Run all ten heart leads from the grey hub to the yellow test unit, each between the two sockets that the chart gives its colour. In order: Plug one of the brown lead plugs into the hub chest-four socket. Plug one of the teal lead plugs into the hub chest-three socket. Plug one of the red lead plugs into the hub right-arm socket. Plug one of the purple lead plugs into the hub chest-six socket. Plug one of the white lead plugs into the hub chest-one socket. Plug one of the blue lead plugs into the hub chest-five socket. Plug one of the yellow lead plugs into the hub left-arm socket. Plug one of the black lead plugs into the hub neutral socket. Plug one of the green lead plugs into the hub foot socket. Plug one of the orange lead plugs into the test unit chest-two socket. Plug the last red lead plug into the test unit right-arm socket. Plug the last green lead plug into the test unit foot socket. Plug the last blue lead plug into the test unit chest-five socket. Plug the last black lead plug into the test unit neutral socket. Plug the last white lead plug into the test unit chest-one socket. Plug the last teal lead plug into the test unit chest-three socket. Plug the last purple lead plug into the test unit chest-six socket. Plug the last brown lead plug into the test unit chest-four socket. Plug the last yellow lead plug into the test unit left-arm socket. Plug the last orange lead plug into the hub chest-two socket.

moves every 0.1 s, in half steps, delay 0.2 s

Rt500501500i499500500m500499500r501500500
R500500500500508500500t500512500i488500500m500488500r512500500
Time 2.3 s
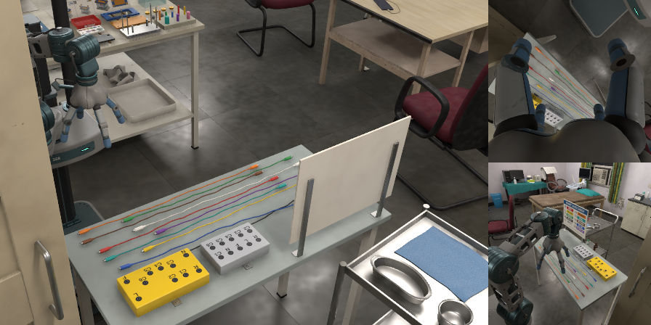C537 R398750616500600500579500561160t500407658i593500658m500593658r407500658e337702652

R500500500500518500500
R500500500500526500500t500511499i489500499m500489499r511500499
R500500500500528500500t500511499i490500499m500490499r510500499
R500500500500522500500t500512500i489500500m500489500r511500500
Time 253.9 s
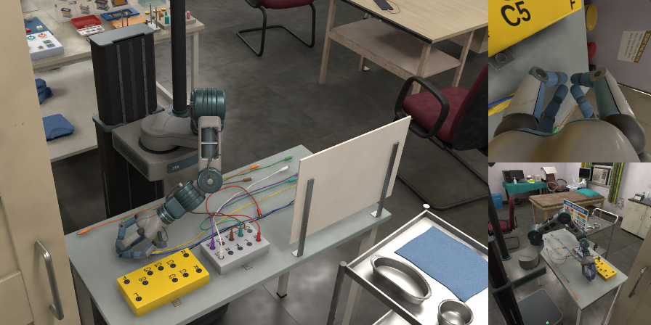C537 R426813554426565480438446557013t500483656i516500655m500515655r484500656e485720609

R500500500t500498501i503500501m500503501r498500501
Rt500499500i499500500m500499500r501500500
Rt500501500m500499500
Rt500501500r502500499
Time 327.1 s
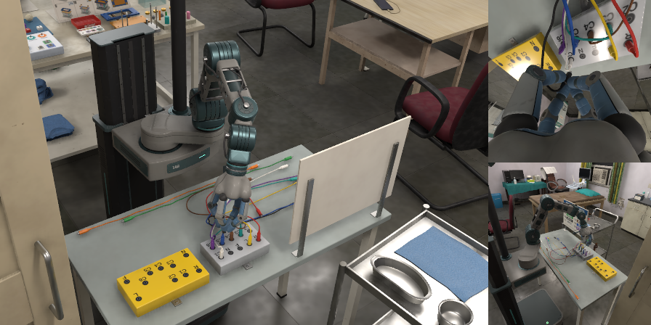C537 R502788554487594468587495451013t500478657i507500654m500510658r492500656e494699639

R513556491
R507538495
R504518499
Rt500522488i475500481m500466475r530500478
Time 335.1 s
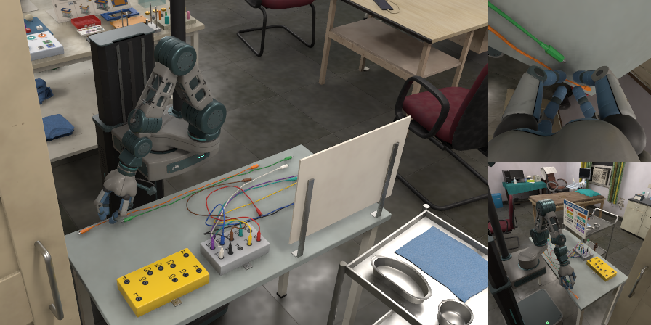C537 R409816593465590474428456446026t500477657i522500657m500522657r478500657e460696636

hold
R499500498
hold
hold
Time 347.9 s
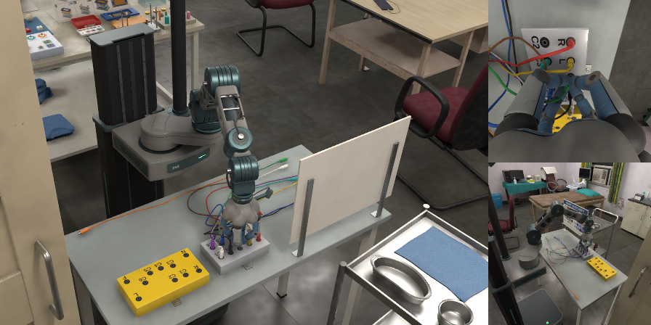C537 R512806559501600500482500402004t500487655i508500655m500510656r482500656e494710622

R512508491t500520487i470500477m500467475r533500478
R512508491t500523485i467500473m500464471r536500474
R508514493t500524484i465500470m500462468r537500472
R505520496500498500500
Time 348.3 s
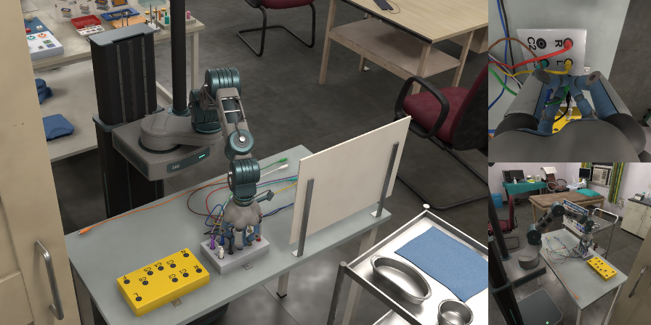C537 R513807558501600500482500402003t500488655i508500655m500510656r483500656e495711621

R504524499i466500471
R504528499
hold
hold
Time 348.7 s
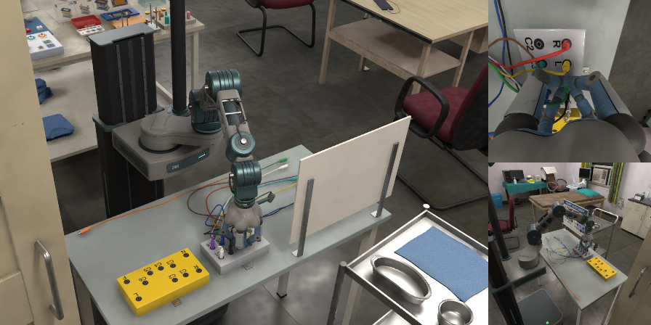C537 R513808558500600501483501401003t500488655i507500655m500510656r483500656e495712620

hold
hold
hold
hold
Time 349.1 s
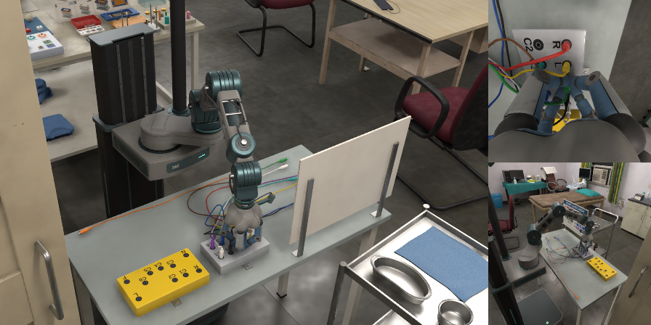C537 R513809558500600500483500401003t500488655i507500655m500510656r483500655e495712620

hold
R502510499t500520487i469500475m500466473r534500476
R500502500t500509495i485500489m500482487r521500489
R500498500t500496501i505500500m500502498r503500499
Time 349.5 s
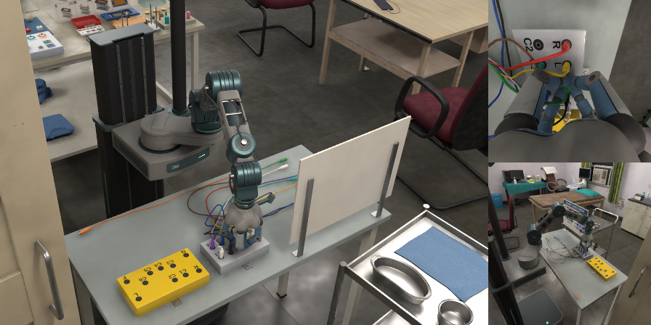C537 R513809558500600500483500401003t500488655i507500655m500510656r483500655e495712620

R500494500t500490503i515500502m500512501r495500502
R500482500497500499500t500480503i522500503m500519502r485500502
R500470500497500497500t500480501m500518502r483500501
R500458500492500495500t500491500i511500501m500511501r490500500
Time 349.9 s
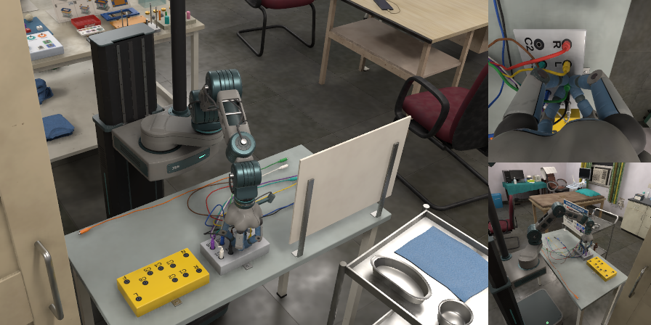C537 R513808558500600500483500401011t500483656i512500655m500513656r482500656e495711620

R500448500486500491500r498500500
R499438503482500488500t500503500m500501500
R497432503478500487500
R496430501477500485500
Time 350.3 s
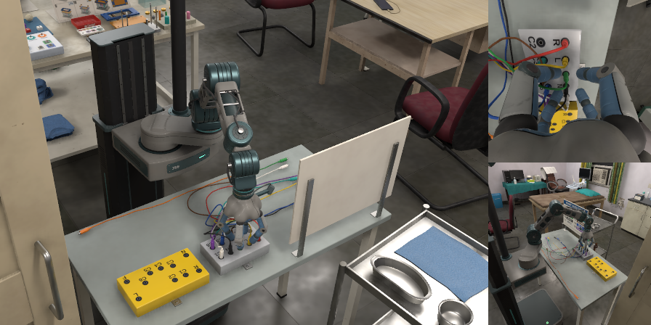C537 R513800558504600494483495402044t500467657i530500658m500530658r468500657e493707626

R493434505480502486500t500505500i494500500m500494500r505500500
R463452510483512489500r506500500
R428472519481522490500t500505500
R395486528479532489500t500503499i495500498m500495498r505500498
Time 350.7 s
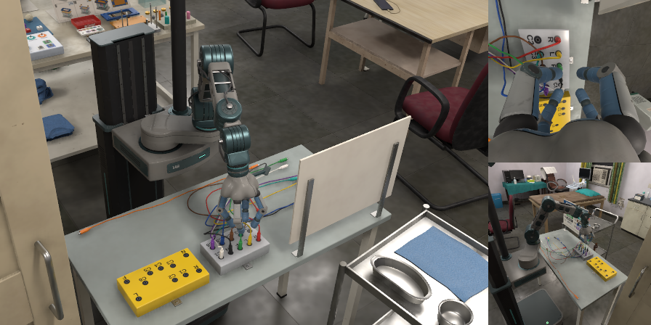C537 R513785558514597478481481404040t500470657i530500658m500529658r470500658e488699638

R376494535474538489500t500508496i487500494m500487494r513500494
R373500536472542487500t500502499i495500498m500495498r505500498e469486587
R374504536472544487500t500505499i491500497m500491497r509500497e474490578
R377506537474546489500t500507497i489500495m500489495r511500495
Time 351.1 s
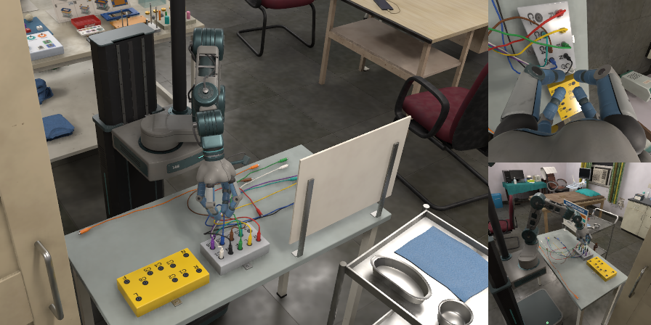C537 R493781563515591460460469414025t500477656i521500656m500521656r478500656e481693655

R378508534475548490500t500507497m500490495
R377512532476550494500t500494503i511500505m500511505r490500505
R376512533477550496500i513500506r487500506
R376516533480550499500m500511505
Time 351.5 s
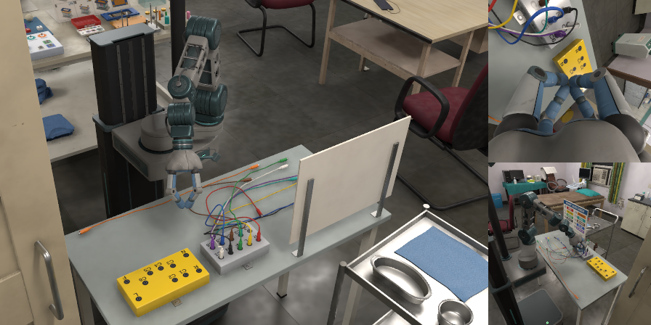C537 R467782570506579440432459439007t500485653i511500652m500511652r489500652e477692668

R374518534483552500500
R374522534488552502500
R373526532491552504500m500501500
R375532531496552506500e473508452
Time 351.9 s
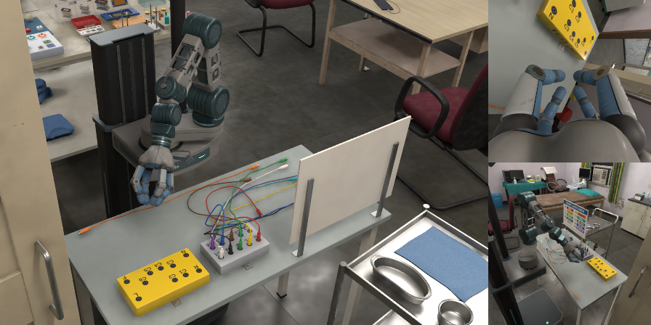C537 R441785577483570430415454474028t500476657i523500657m500523658r477500657e476691669

R377538530498550507500
R380548529501544508500
R390560525503538507500
R423562517503526507500
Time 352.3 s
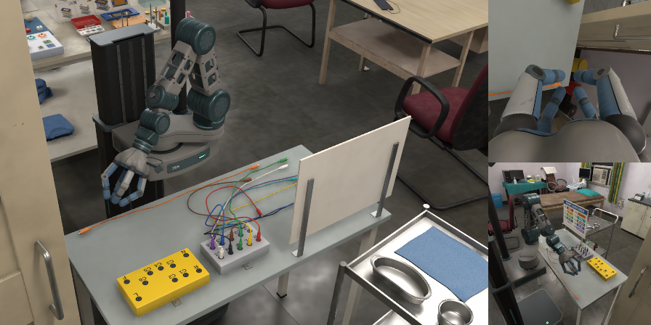C537 R414791584457566438413451508029t500476657i523500658m500524658r476500657e471693660

R459554510504512505500
R486534503503502503500
R494516500
R498504501501500502500
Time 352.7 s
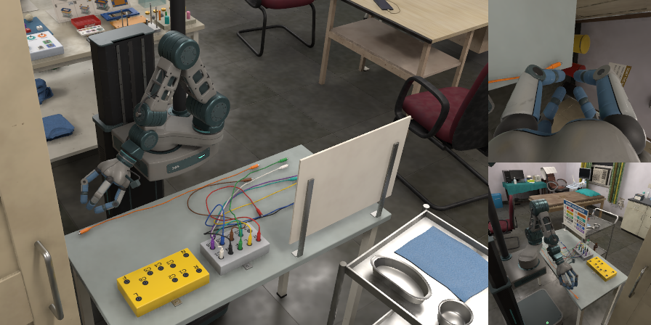C537 R397803589443564449419447524029t500476657i524500658m500524658r476500657e460698646

R500502500
hold
hold
hold
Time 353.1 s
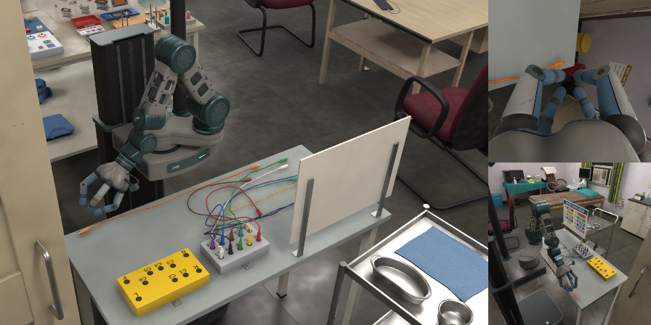C537 R396805589442564450419445523029t500476657i524500658m500524658r476500657e458699644

R495508487
R487520473
R481534462499498498500
R480542460
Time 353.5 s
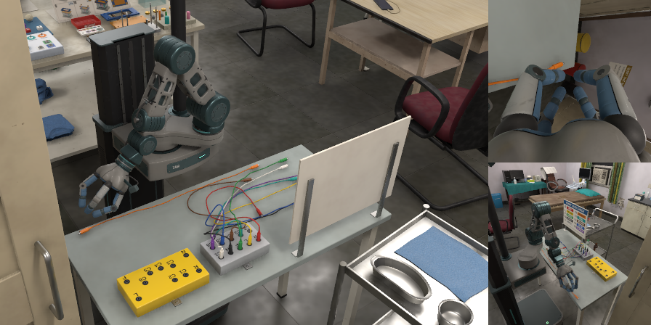C537 R395806587442564450419445523029t500476657i524500658m500524658r476500657e457700643

R487540473
R494536485e474524467
R498528494e481518477
R499520498e485512484
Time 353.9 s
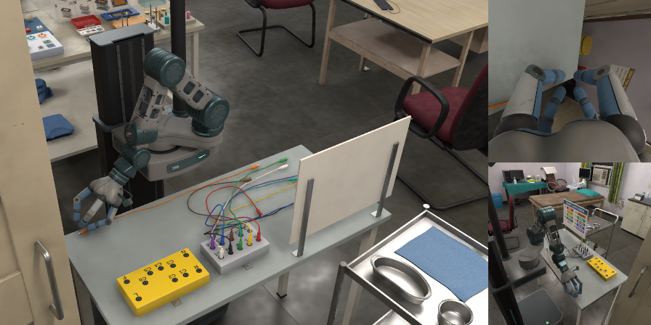C537 R392814581443565449419446523029t500476657i524500658m500524658r476500657e451706634

R500510500
R501506502t500505500i495500500m500495500r505500500
R501508502
Rt500504501i495500500m500495500
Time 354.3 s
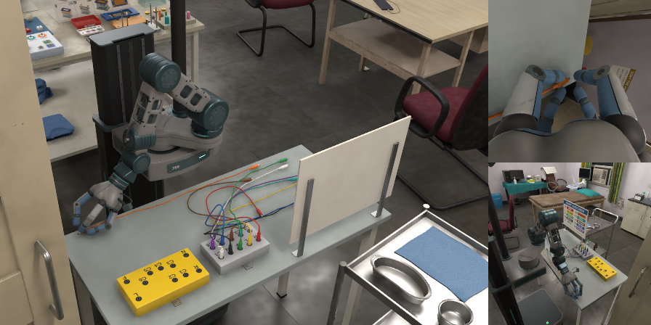C537 R391818580443564449419446523028t500477657i523500658m500524658r477500657e448708631

R500506500t500499500i499500499m500499499r499500500
R500506500t500501499i496500498m500496498r503500499
hold
R500506500t500502500i496500499m500496499r503500499
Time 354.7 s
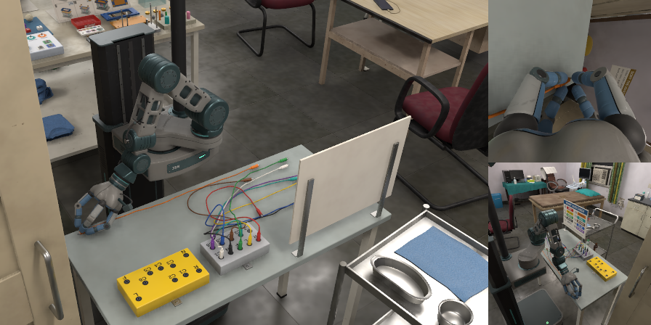C537 R391818580443564449419446523018t500482657i519500657m500519657r481500657e447709630

Rr503500499
R500506500
hold
hold
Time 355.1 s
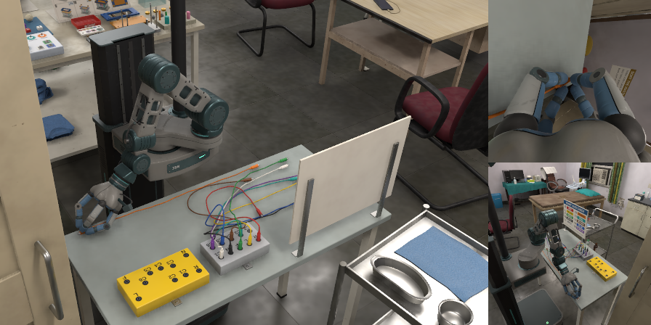C537 R391818580443564449419446523013t500483657i515500656m500515656r482500656e447709630

R500502500
R500498500
R500490500
R500480500
R500470500
R500466500t500502499
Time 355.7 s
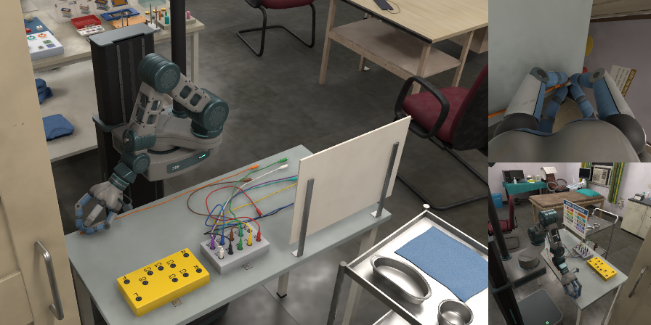C537 R391818580443564449419446522014t500482657i514500656m500515656r482500657e448708631

R501476502
hold
hold
hold
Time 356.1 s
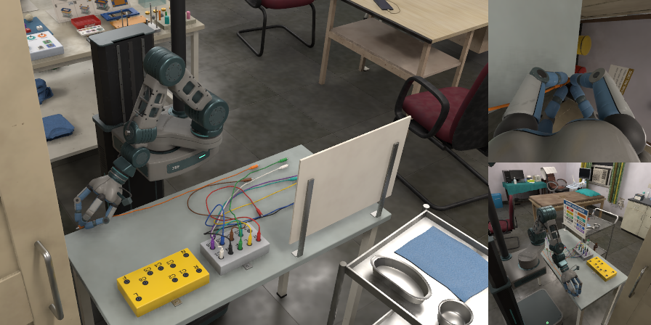C537 R391812580443564449419446523014t500482657i514500656m500515656r482500657e451704634

R523482500497494499500
R551464504497488497500
R583456509497478499500
R604460509499468498500i499500499m500499499r504500498
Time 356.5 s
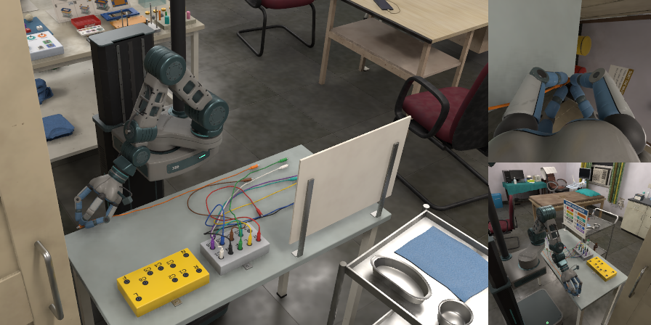C537 R393810580444564448418447522014t500482657i514500656m500515656r482500657e452703635

R617466509499460498500t500503499i498500499m500498499r505500498
R621470507500456500500t500504498i497500498m500497498r506500497
R622474505500454500500r507500497
R621474498502454499500t500505497i497500498m500497498r508500496
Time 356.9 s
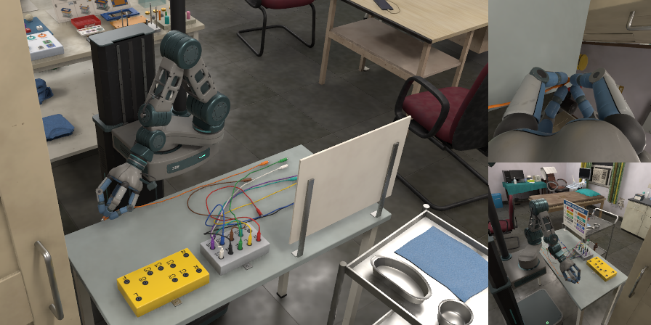C537 R414802582457564437415448505013t500482657i514500655m500514655r482500657e463696649

R621476492502454499500i496500498m500496498r509500496
R622480487500452500500
R621486481499452498500
R616490468499454498500
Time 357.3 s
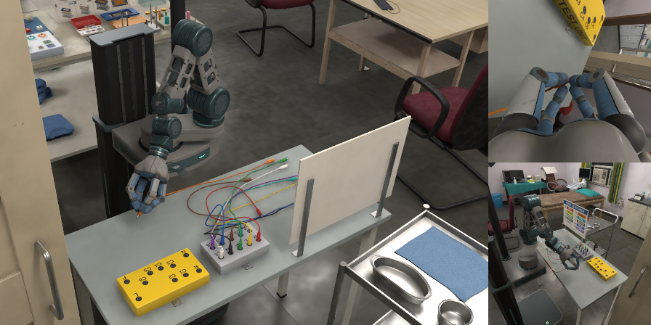C537 R439796581479565427418447477010t500483656i511500654m500512654r483500656e470693662

R604498443498462501500
R589508421499470503500
R561528403499484503500
R535544401499494503500
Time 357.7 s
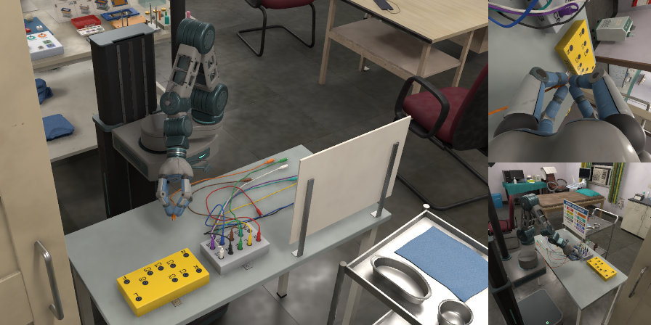C537 R464794574503564423429447453009t500483656i511500654m500511654r483500656e472694663

R513554435
R500552478
R494538502
R494522502t500504498i499500500m500499500r506500497
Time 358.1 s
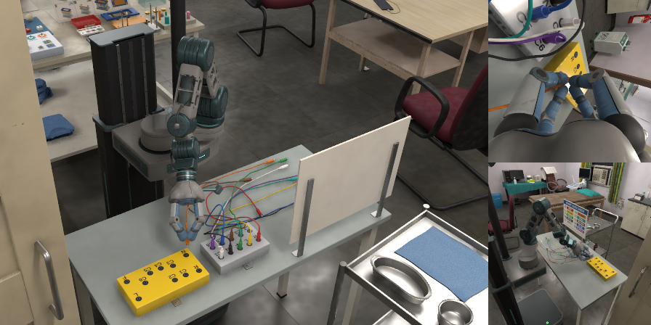C537 R473803556507564424434446448009t500483656i511500654m500511654r483500656e473700644

R497510499t500502499i502500501m500502501r503500498
Rt500501500i503500502m500503502r502500499
hold
hold
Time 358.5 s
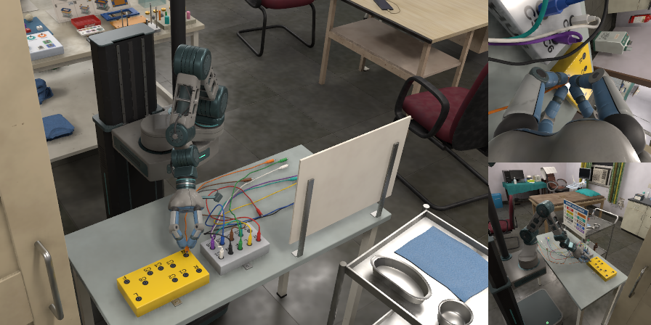C537 R473808556507564423434445448010t500483656i512500654m500512654r482500656e471703639

Rt500501500r502500500
Ri499500499m500499499r501500500
Rt500498499i501500499m500501499r498500499
Rt500497499i502500499m500502499r497500499
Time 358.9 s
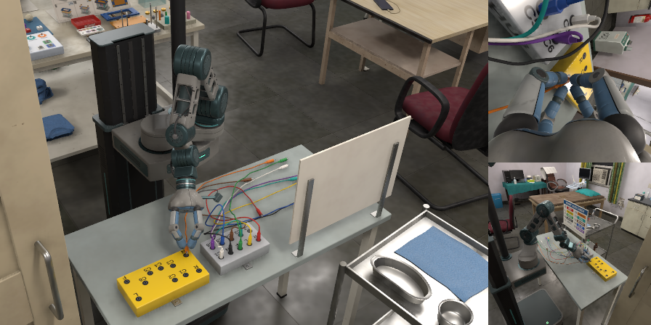C537 R473808556507564423434445448013t500482657i514500656m500514656r482500657e471703639

hold
Rt500499500i502500500m500502500r499500500
R501506502i503500501m500503501
R499512503t500499501i505500502m500504502r500500501
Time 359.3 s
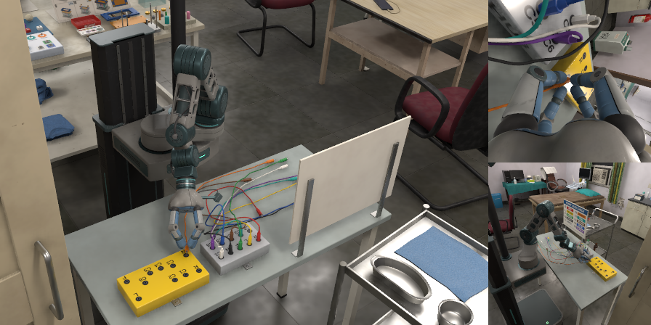C537 R473808556507564423434445448017t500479656i515500654m500515654r479500656e471703639

R500516506t500503501i501500503m500501503r502500502
R501518508t500498501r495500502
R504518509i498500501m500498501
R505518507i496500500m500495500
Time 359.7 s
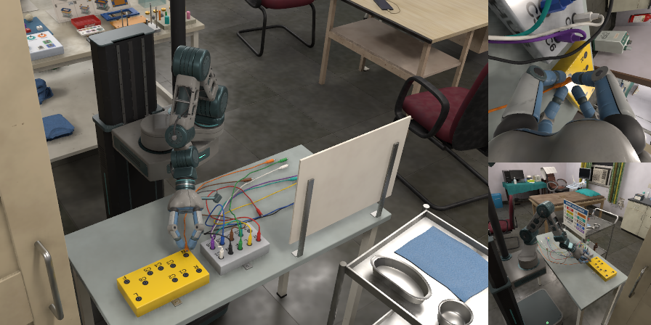C537 R472809556507563423434445449021t500478657i519500656m500519656r483500655e471704638

Ri495500500m500495500
R508512510i495500500m500495500
R507512512i495500500m500495500
R508510514i495500500m500495500
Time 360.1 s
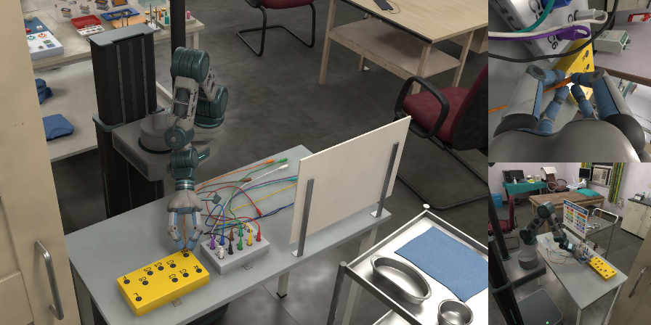C537 R471810556506563422434444450020t500476658i515500658m500515657r486500653e470704638

R506506517i500500499m500495500
R506498521t500502499i498500499r492500504
R500478511t500505498i491500496m500493496r504500499
R500464506t500506497i489500495m500492494r508500497
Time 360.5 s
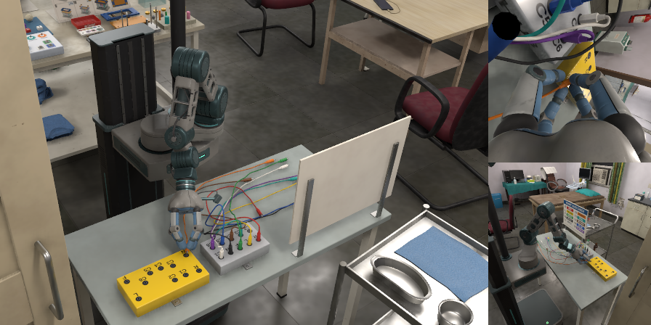C537 R472810558507564423434445448016t500476658i513500659m500511658r480500656e470704638

R500464504t500506498i488500495m500491494r509500497
Rt500502502i494500500m500496500r501500502
Rr499500503
Rt500501502m500496500r500500502
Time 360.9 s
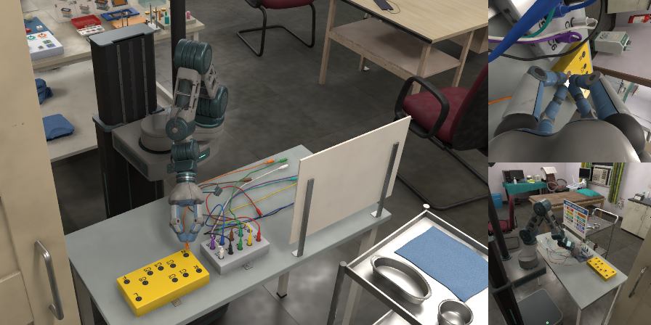C537 R472804560507564423434445448008t500482655i511500658m500509657r485500655e472700644

Rt500505500r503500501
Rt500506500r505500500
Rt500506500r505500500
Rt500506500i495500497m500496498r506500500
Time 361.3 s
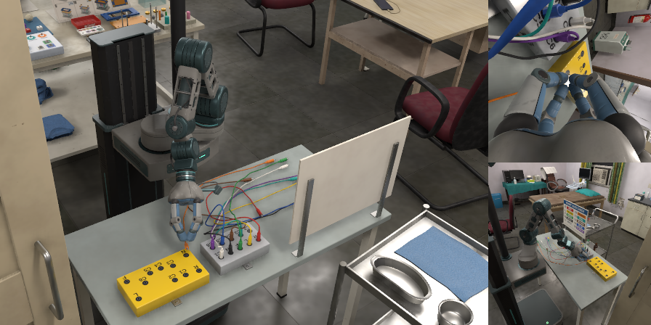C537 R472804560507564423434446448007t500484658i511500660m500510660r485500657e472700645

Rt500507499r506500499
Rr507500499
Rt500505497i491500495m500492495r507500496
Rt500506497i490500495m500491495r508500496
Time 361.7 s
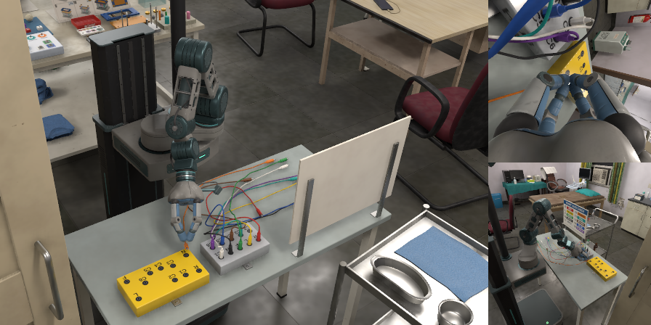C537 R472804560507564423434446448002t500489659i512500660m500510660r488500659e472700645

Rt500506497
hold
Rm500492496
hold
Rt500505497i491500495r507500496
Rt500504497i493500495m500494496r506500496
Rt500497499i501500497m500502498r499500498
Rt500489499i511500498m500512498r490500499
Rt500486500i514500499m500516499r487500500
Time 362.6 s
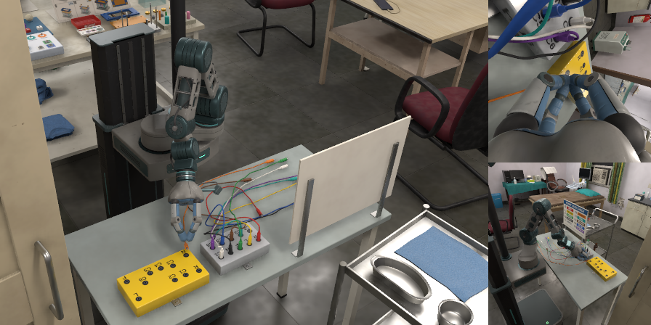C537 R472804560507564423434446448001t500490658i511500659m500510659r488500658e472700645

Rt500489500m500513500
Rt500495500i506500500m500507500r494500500
Rm500502500r498500500
hold
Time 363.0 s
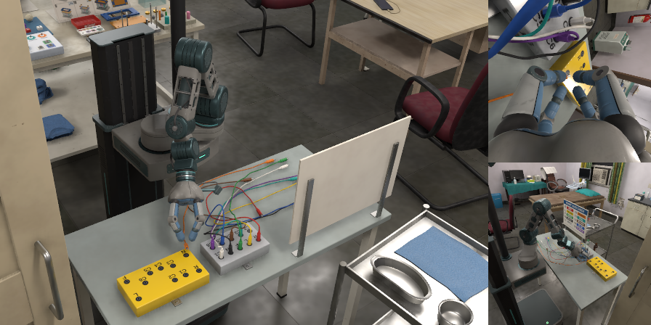C537 R472804560507564423434446448027t500477658i523500658m500523657r477500658e472700645

Rm500499500
Ri499500500
Rr501500500
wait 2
R502506493e500506500
R502512489
R501516487502502499500
R501516487
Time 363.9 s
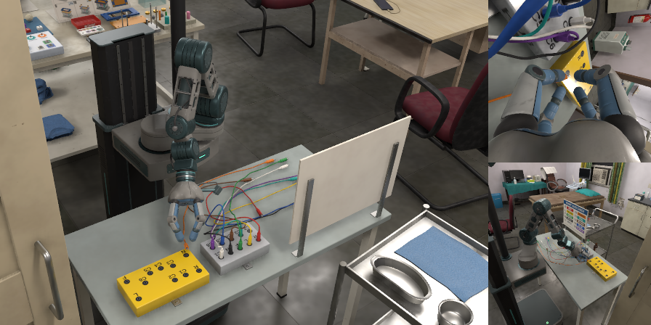C537 R472804560507564423434446448030t500476657i524500657m500524657r476500658e472700644

R502516493
R499512498
R500508500
hold
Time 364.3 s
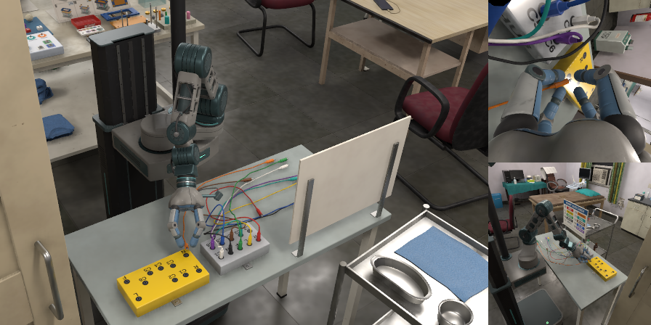C537 R473808557507565424433446448030t500476657i524500657m500524657r476500658e471703641

hold
Rt500505500i495500500m500495500r506500500
hold
Rt500505500i495500500m500495500r506500500
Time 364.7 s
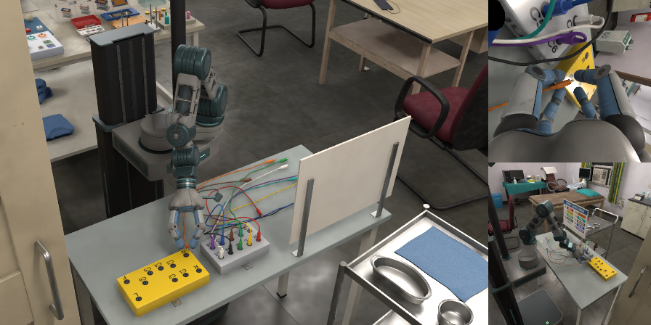C537 R473809557507565424433446448030t500476657i524500657m500524657r476500658e471703640

Rt500501500i495500500m500495500r501500500
Rt500503499i497500499m500497499r505500498
Rt500503498i497500498m500497498r506500497
Rt500505498i496500498m500497498r508500497
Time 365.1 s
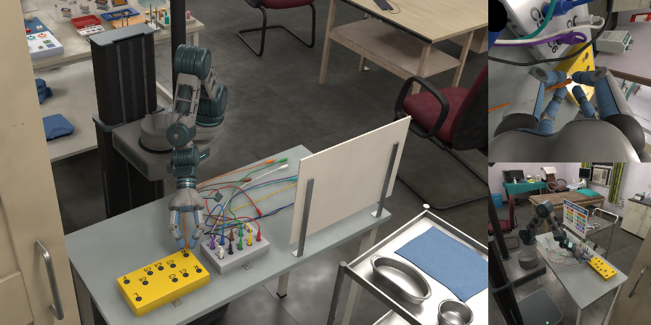C537 R473809557507565424433446448020t500480658i519500658m500519657r480500658e471703640

hold
Rr506500498
hold
hold
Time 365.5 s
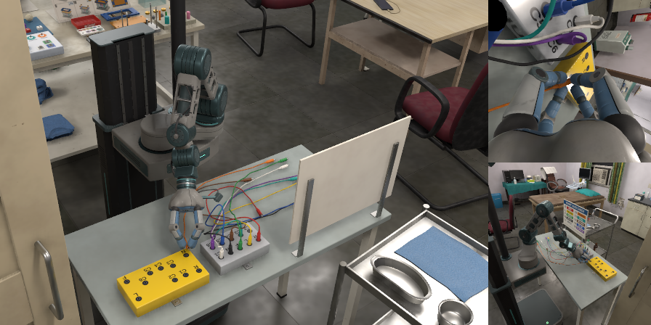C537 R473809557507565424433446448016t500481657i514500656m500515656r482500658e471703640

hold
R499496496t500505498i498500499m500497499r509500496
R500494494t500506498
R500496489i498500499m500497499
